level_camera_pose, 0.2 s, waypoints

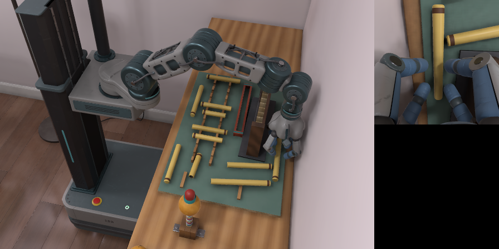R 312 978 807, 0 100 0, -52 0 85, 42, tips 0 -31 158, 30 0 157, 0 30 157, -28 0 158. Base. Camera 1877, 0 73 68, 100 -1 0
R578745452500600500448500585042t500500500i500500500m500500500r500500500 B500500500

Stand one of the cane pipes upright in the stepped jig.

R578733452500600500448500585042r499500499
